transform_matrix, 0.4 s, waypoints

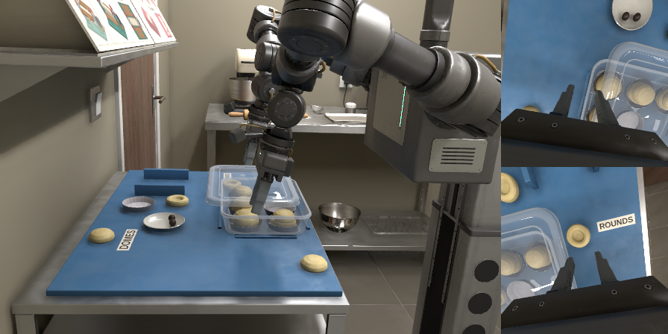R 460 -158 91, 21 -2 -98, 0 -100 2, 39. L 459 179 91, 26 2 -97, 1 -100 -2, 39. Base. Camera 531 1061 430, -6 -96 -28, -100 5 4
right matrix: 0.978 0.001 0.208 0.460 0.005 -1.000 -0.018 -0.158 0.208 0.019 -0.978 0.091; gripper: 0.039
left matrix: 0.966 0.011 0.257 0.459 0.005 -1.000 0.021 0.179 0.257 -0.019 -0.966 0.091; gripper: 0.039
base: 0.000 0.000 0.000

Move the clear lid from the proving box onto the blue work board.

right matrix: 0.978 0.005 0.209 0.530 0.005 -1.000 0.002 -0.222 0.209 -0.001 -0.978 0.092; gripper: 0.040
left matrix: 0.966 0.005 0.260 0.529 0.004 -1.000 0.001 0.105 0.260 0.000 -0.966 0.092; gripper: 0.040
